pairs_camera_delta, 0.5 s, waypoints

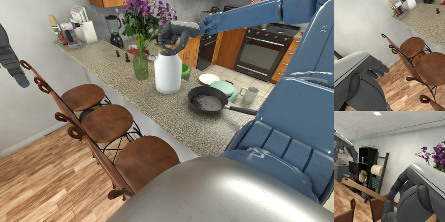R -11 -286 701, -56 81 15, -83 -55 -13, 0, tips 25 55 154, 26 80 156, 9 64 89, -14 61 79, -31 59 72. L -433 -118 420, 0 72 69, 71 48 -51, 136, tips 21 15 175, 30 -149 177, 6 -149 178, -18 -150 173, -40 -147 146. Camera 571, 0 -72 -69

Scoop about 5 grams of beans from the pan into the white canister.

R: position x=-2 y=-23 z=-5 rotation rx=-7.3 ry=-7.3 rz=+21.6 thumb thumb_x=+0 thumb_y=+12 thumb_z=-7 index index_x=+2 index_y=-11 index_z=-6 middle middle_x=+0 middle_y=-1 middle_z=+1 ring ring_x=+0 ring_y=+0 ring_z=-1 little little_x=+1 little_y=+0 little_z=+1 | L: position x=+0 y=+0 z=+0 rotation rx=-0.1 ry=+0.0 rz=+0.0
